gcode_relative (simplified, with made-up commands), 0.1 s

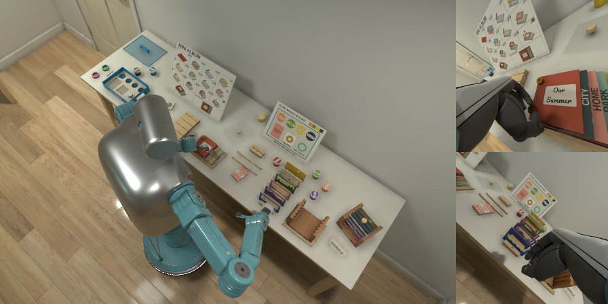R 329 -362 972, 0 0 -100, 95 30 0, 11, tips 15 33 125, 22 60 126, 4 60 125. L 305 198 830, 0 0 -100, -51 -86 0, 9, tips 18 -29 106, 18 -64 108, 6 -43 74. Base. Camera -90 -664 2438, 28 40 -87, 82 -57 1

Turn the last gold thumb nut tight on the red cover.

T1 G91 G1 X0.0 Y0.0 Z0.0 A0.0 B0.0 C0.0 S11.5
T2 G91 G1 X0.0 Y0.0 Z0.0 A0.0 B0.0 C0.0 S8.7
